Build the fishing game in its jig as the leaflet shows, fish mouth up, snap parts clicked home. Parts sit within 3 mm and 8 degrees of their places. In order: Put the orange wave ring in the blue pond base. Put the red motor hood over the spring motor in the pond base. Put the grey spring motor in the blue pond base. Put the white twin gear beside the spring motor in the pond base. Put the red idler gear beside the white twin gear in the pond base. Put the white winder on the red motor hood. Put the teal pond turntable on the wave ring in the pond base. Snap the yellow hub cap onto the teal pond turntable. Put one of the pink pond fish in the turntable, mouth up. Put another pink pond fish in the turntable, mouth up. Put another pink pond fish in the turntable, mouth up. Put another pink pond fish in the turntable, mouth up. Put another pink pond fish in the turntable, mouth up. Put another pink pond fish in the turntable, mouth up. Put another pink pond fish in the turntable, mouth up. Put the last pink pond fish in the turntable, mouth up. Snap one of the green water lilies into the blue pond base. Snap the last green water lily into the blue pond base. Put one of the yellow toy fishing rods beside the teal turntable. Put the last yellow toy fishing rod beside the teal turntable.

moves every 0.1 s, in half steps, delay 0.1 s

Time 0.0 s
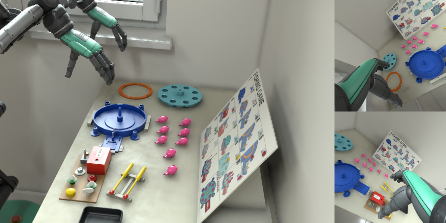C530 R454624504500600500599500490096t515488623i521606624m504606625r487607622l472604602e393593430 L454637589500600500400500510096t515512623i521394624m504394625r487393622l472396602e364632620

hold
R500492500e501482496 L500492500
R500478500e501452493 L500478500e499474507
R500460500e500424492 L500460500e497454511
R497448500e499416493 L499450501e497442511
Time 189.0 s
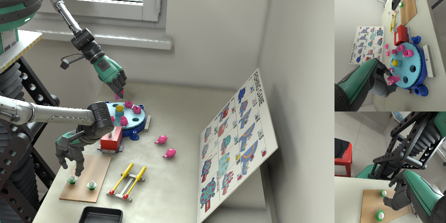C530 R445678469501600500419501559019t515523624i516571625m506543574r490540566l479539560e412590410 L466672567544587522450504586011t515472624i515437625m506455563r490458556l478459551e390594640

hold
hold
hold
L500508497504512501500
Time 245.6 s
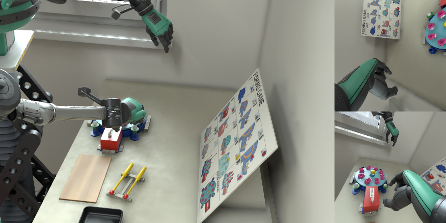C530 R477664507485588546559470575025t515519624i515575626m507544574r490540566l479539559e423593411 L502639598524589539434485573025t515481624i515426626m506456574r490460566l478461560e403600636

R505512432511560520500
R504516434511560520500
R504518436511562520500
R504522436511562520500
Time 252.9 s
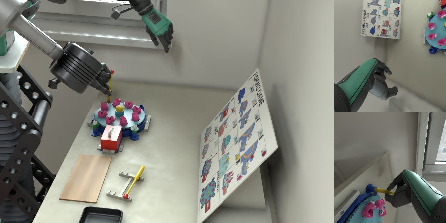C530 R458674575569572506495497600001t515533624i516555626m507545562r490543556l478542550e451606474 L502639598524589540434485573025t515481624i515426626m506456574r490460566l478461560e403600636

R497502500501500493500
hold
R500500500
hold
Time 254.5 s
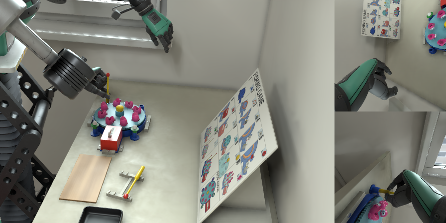C530 R457677575574567507494497600001t515533624i516555626m507545562r490543556l478542550e447610474 L502639598524589540434485573025t515481624i515426626m506456574r490460566l478461560e403600636

R500498500e443542472
Re440540475
Re439538479
Re439534485
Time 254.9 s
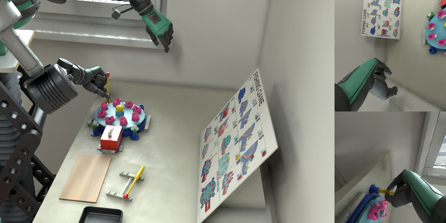C530 R457677575574567506494497600002t515533624i516555626m507545562r490543556l478542550e436618468 L502638598524589540434485573025t515481624i515426626m506456574r490460566l478461560e403600636

Re455522492
hold
hold
hold
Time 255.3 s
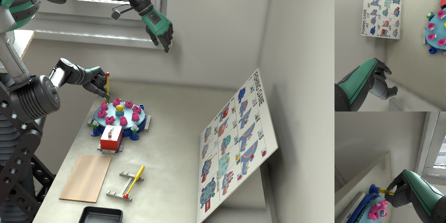C530 R456677575574567506494497600002t515533624i516555626m507545562r490543556l478542550e427623466 L502638598524589540434485573025t515481624i515426626m506456574r490460566l478461560e403600636

R501502499t501506499i501493498
R500504497t500501500i500499500
Rt500499500i500501500
R499500499t501499500i500501500
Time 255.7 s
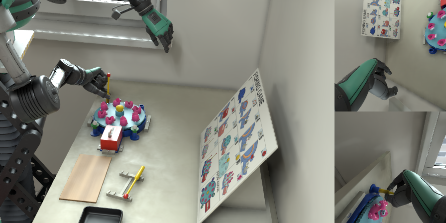C530 R457677575574567507494497600002t515532624i516555626m507545562r490543556l478542550e427623466 L502639598524589540434485573025t515481624i515426626m506456574r490460566l478461560e403600636

R491490497t501498500i500502500
R483474494501502501500t501498500i500503500
R473450479506508506500t500492500i499511499m500500502r500499502l500499501
R474434458513514510500t500490500i499514499m500499507r500498506l501498505
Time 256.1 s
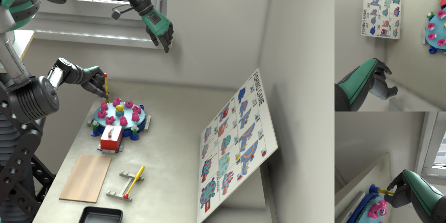C530 R455675574574567507494496600006t516530624i516558626m507545562r490543556l478542550e427623465 L502639598524589540434485573025t515481624i515426626m506456574r490460566l478461560e403600636

R495442428524526518500t499493500i499511499m500499505r500499505l500498504
R522462404534538528500t500498500m500497505r500499503l500500504
R540480391538542532500t500501500i500501500m499500506r500500502l500499504e465482396
R547488389540544531500r500500502l501499504e465472398
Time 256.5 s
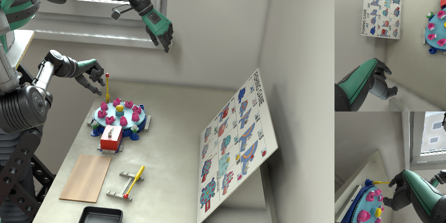C530 R452665564568573506509484598020t515521624i515570625m507544568r490541561l478540555e421623450 L502639598524589539434485573025t515481624i515426626m506456574r490460566l478461560e403600636

R550494389540544531500m500500502r500500502
R549496391541544532500m500500502r500500502
R549500391540544531500r500500502l500500501
R549500391540544531500
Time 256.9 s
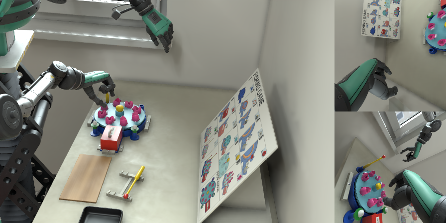C530 R463663538549586512548462579019t515523624i515571625m506543573r490541564l479539559e414616430 L502638598524589539434485573025t515481624i515426626m506456574r490460566l478461560e403600636

R546502391540542531500r500499501e470450434
R546506391540542531500r500499501
R549508391538544532500
R547510392540544534500
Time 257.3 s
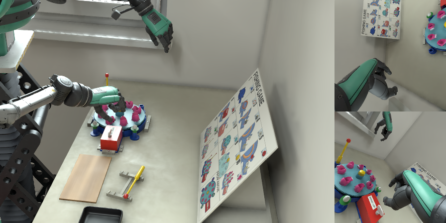C530 R471663519536590523574457552019t515523624i515571625m506543574r490540565l478539560e407606416 L502639598524589539434485573025t515481624i515426626m506456574r490460566l478461560e403600636

R546516391541544532500
R543522391540544531500e481460470
R543530394540544531500
R543538399540542531500
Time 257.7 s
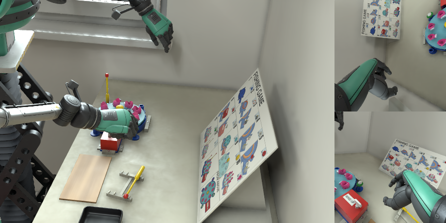C530 R481666494524587543595470509019t515523624i515571625m506543574r490540566l479539560e402596408 L502638598524589539434485573025t515481624i515426626m506456574r490460566l478461560e403600636

R536552412537540531500
R528556429533536527500
R517548457523526520500
R504534482513516510500
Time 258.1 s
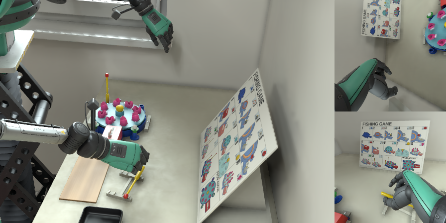C530 R489676476520578559597493476019t515523624i515571625m506543574r490540566l479539560e399597408 L502639598524589540434485573025t515481624i515426626m506456574r490460566l478461560e403600636

R501518496506508506500
R500508500
R500502500
hold
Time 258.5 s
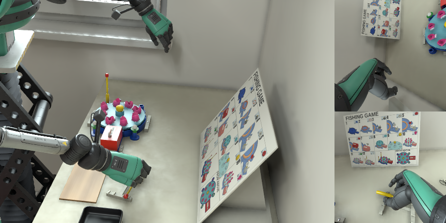C530 R489681473521575563595500469019t515523624i515571625m506543574r490540566l479539560e398599410 L502639598524589540434485573025t515481624i515426626m506456574r490460566l478461560e403600636

hold
hold
R499510496500502500500t500505500i500496500
R497522494
R497530494i500496500
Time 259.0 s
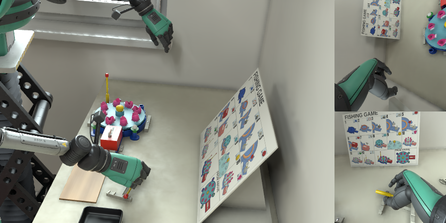C530 R489682473521575563595500468016t515525624i515569625m506543574r490540566l479539560e398600410 L502639598524589540434485573025t515481624i515426626m506456574r490460566l478461560e403600636

R499530499t500504500i500496500
R500518500i500496500
R500506500t500504500i500495500
Rt499504500i500495500
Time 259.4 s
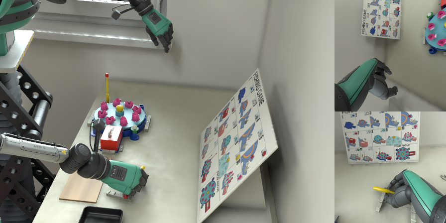C530 R489687472521575563595500468009t516530624i516565625m506543574r490540566l479539560e396604413 L502639598524589540434485573025t515481624i515426626m506456574r490460566l478461560e403600636

Ri500495500
Rt499504500i500495500
Rt500504500i500495500
Rt501504500i501494500
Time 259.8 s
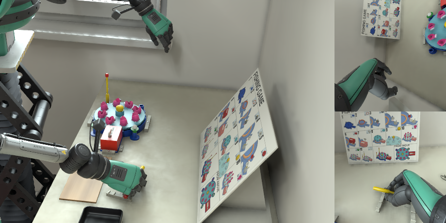C530 R489687472521575562595500468003t515533624i516560626m506543575r490540566l479539560e396604413 L502639598524589540434485573025t515481624i515426626m506456574r490460566l478461560e403600636

R500496500t501502499i501497499
R499484501t500506498i501493497m500500498r500500499l500500499
R500468506500498497500t501511496i502489495m500500497r500500497l501500497
R503446520494486492500t501512496m500500497
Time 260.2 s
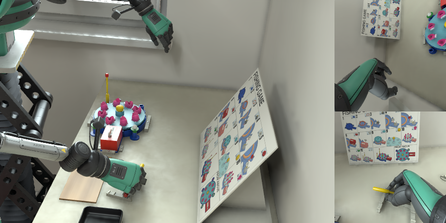C530 R489685473521575563595500468001t515534624i516557625m506543574r490540565l478539559e396603413 L502639598524589540434485573025t515481624i515426626m506456574r490460566l478461560e403600636

R505430538490470485500m500500497r500500497l501501497
R508430561486454480500m500500497r500500497l501501497
R506442576483444478500m500500497r500500497
R508454586483440475500m500500497r500500497l500500498
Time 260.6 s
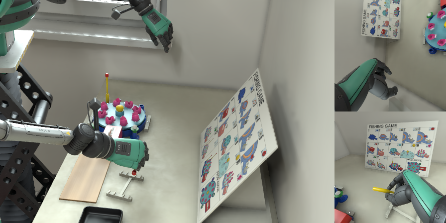C530 R490672482515578561599487492000t515535624i516557625m506544570r490540561l479540555e401596408 L502638598524589540434485573025t515481624i515426626m506456574r490460566l478461560e403600636

R506464590483440475500
R506472593483440475500m500500497r500501497l500500498
R506478593483442475500
R506484596483442475500m500500497l500501498
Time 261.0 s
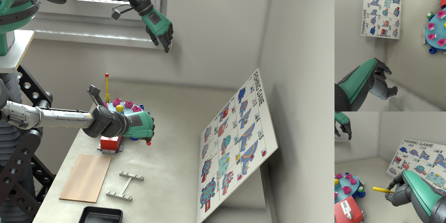C530 R490666499506583555591473531000t515535624i516557625m506544567r491540558l479540553e418592408 L502639598524589540434485573025t515481624i515426626m506456574r490460566l478461560e403600636

R506488599481440473500
R506488599481440473500m500501498r499501499l500501499
R505490600480440475500
R504492599480440475500
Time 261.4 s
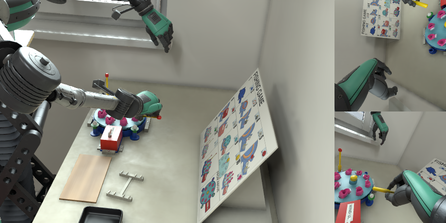C530 R492663521500590544559464572000t515535624i516557625m506544564r490541556l478541551e441586418 L502639598524589540434485573025t515481624i515426626m506456574r490460566l478461560e403600636

R504494599480440472500t502511497r500502499l500501500e591460598
R504496599481440473500e577466607
R502496600480440475500e565468614
R502498600480442475500e553474625
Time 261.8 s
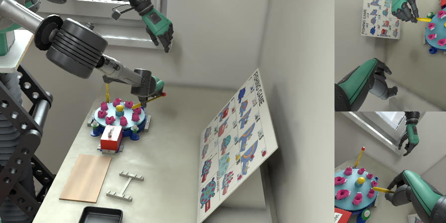C530 R493662542502595531515469594001t515535624i516557625m506545563r490543556l478542551e460578438 L502639598524589540434485573025t515481624i515426626m506456574r490460566l478461560e403600636

R501498602481442473500
R499500600481440473500
R498504599481440473500
R498514591483444475500
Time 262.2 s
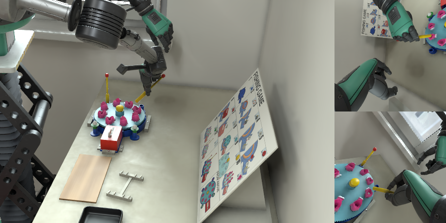C530 R493663560508597521474482595001t515535624i516557625m506545563r490543556l478542551e468574465 L502639598524589540434485573025t515481624i515426626m506456574r490460566l478461560e403600636

R498524576486452477500e474536615
R499528550490464485500e468540581
R500524520493478490500e476532547
R501514504497490494500
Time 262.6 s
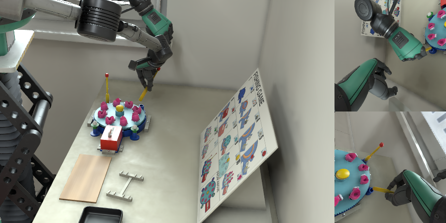C530 R493667575516598515441498581001t515535624i516557625m506545563r490543556l478542551e464580488 L502639598524589540434485573025t515481624i515426626m506456574r490460566l478461560e403600636

R501506499
hold
hold
hold
R499508501501494499500
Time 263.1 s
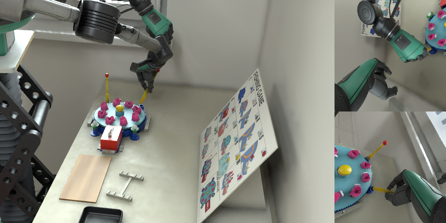C530 R493669576518597514438500578001t515535624i516557625m506545563r490543556l478542551e462582491 L502639598524589540434485573025t515481624i515426626m506456574r490460566l478461560e403600636

R497516503503490500500e483528514
R496516501e485530513
R499512499501498501500e490520507
R501506501e492512503
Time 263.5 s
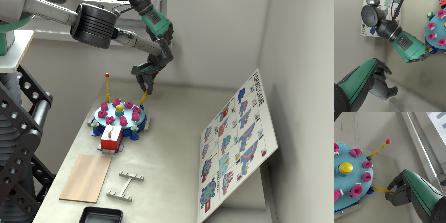C530 R493672576517597516434499575001t515535624i516557625m506545563r490543556l478542551e460586493 L502639598524589540434485573025t515481624i515426626m506456574r490460566l478461560e403600636

R501504501504500496500
R497502497510500487500
R493500493518500479500
R489498486524500473500e516510415
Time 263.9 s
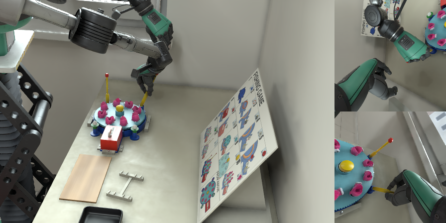C530 R493673576519596518434499575001t515535624i516557625m506545563r490543556l478542551e460588490 L502639598524589539434485573025t515481624i515426626m506456574r490460566l478461560e403600636

R484500485528500471500
R483502483529498470500
R480504483527498470500
R479508482527500470500
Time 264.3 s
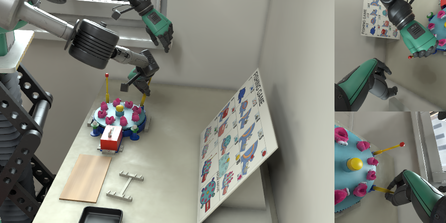C530 R491672574539584537433499575001t515535624i516557625m506545563r490543556l478542551e462590473 L502639598524589540434485573025t515481624i515426626m506456574r490460566l478461560e403600636

R480512483527500473500
R487510487520500480500
R494508492510500487500
hold
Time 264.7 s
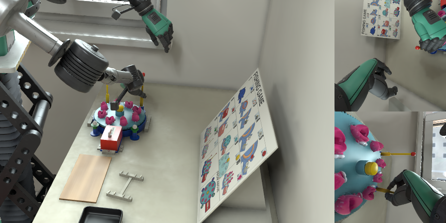C530 R488674571554568550433498574001t515535624i516557625m506545563r490543556l478542551e456599461 L502639598524589539434485573025t515481624i515426626m506456574r490460566l478461560e403600636

hold
hold
hold
R499504499
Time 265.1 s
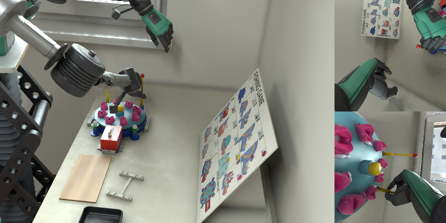C530 R488674571555566551433499574001t515535624i516557625m506545563r490543556l478542551e455600460 L502639598524589540434485573025t515481624i515426626m506456574r490460566l478461560e403600636

R499510499
R499512499
R500508500
hold
